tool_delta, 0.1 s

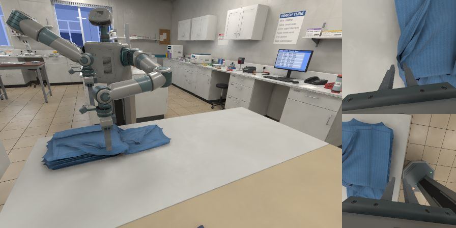R -484 353 996, 0 100 0, -42 0 91, 28. L -286 465 686, 0 100 0, -44 0 90, 30. Base. Camera 555, 1 38 92, 100 -4 0

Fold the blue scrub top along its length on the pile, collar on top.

R500500500 L501499497 B500500500
